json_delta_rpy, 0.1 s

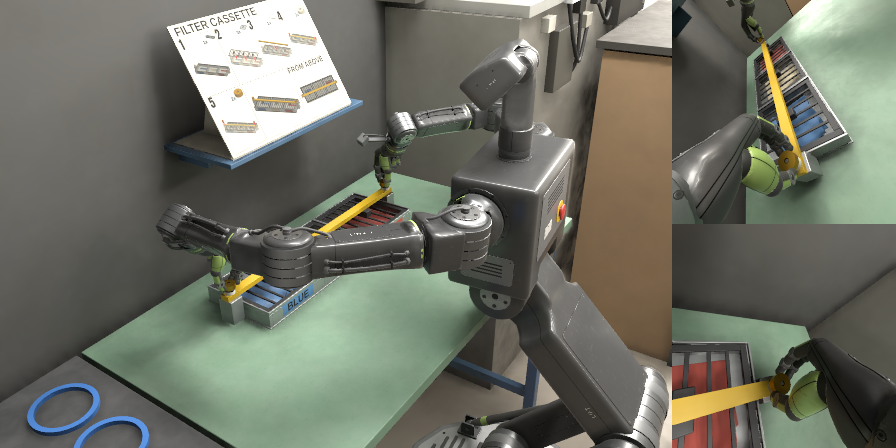R 477 -316 98, 1 0 -100, 70 -71 0, 23, tips 16 28 124, 24 65 124, 6 66 124, -10 42 56, -22 42 51. L 547 302 101, 0 0 -100, 0 100 0, 23, tips 15 -26 124, 24 -64 126, 6 -66 125, -10 -43 56, -22 -42 51. Base. Camera -327 1231 915, 47 -74 -48, -86 -51 -5

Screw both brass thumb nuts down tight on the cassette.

{"right": {"grip": 0.08, "thumb": {"thumb_x": -1.3, "thumb_y": -10.9, "thumb_z": 5.0}, "index": {"index_x": 0.5, "index_y": 4.2, "index_z": 2.0}, "middle": {"middle_x": -0.5, "middle_y": 4.6, "middle_z": 2.0}}, "left": {"grip": 0.09, "thumb": {"thumb_x": 0.0, "thumb_y": 4.3, "thumb_z": 1.0}, "index": {"index_x": 1.0, "index_y": -3.3, "index_z": 0.2}, "middle": {"middle_x": 0.0, "middle_y": -2.2, "middle_z": 0.4}}}
